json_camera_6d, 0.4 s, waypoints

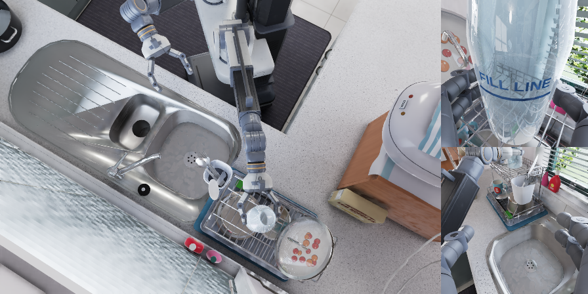R -155 -226 1058, 48 85 22, -85 52 -12, 100, tips 0 -59 146, 12 58 147, -12 58 147. L 125 227 1007, 7 100 -1, -100 7 -2, 74, tips 0 48 146, 12 -43 147, -12 -43 147. Camera 1545, 0 -22 -98
{"right": {"position": [-0.155, -0.226, 1.058], "rotation": [0.221, 0.130, -0.967, -0.847, 0.517, -0.124], "gripper": 0.100, "thumb": [0.000, -0.059, 0.146], "index": [0.012, 0.058, 0.147], "middle": [-0.012, 0.058, 0.147]}, "left": {"position": [0.125, 0.227, 1.007], "rotation": [0.016, -0.008, -1.000, -0.997, 0.073, -0.017], "gripper": 0.074, "thumb": [0.000, 0.048, 0.146], "index": [0.012, -0.043, 0.147], "middle": [-0.012, -0.043, 0.147]}}

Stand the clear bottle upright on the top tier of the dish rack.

{"right": {"position": [-0.155, -0.226, 1.058], "rotation": [0.218, 0.130, -0.967, -0.843, 0.524, -0.119], "gripper": 0.100, "thumb": [0.000, -0.059, 0.146], "index": [0.012, 0.058, 0.147], "middle": [-0.012, 0.058, 0.147]}, "left": {"position": [0.125, 0.232, 1.022], "rotation": [0.001, 0.017, -1.000, -0.997, 0.077, 0.000], "gripper": 0.060, "thumb": [0.000, 0.044, 0.146], "index": [0.012, -0.040, 0.147], "middle": [-0.012, -0.040, 0.147]}}
